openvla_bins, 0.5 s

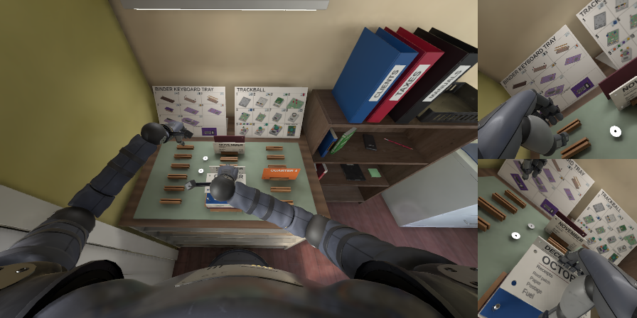R -59 101 669, 0 55 84, 2 -84 55, 87, tips 15 -5 124, 21 97 125, 4 97 125, -12 97 121, -28 94 108. L -254 -89 730, 0 44 90, -1 90 -43, 21, tips 16 -29 125, 21 -64 125, 4 -64 126, -13 -65 122, -27 -66 110. Base. Head 0 54. Camera 716, 0 -58 -81

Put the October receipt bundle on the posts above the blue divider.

128 135 127 126 129 127 221 128 128 128 128 128 128 128 128 128 128 128 128 128 128 128 128 128 128 128 128 128 55 128 128 128 128 128 128 128 128 128 128 128 128 128 128 128 128 128 128 128 128
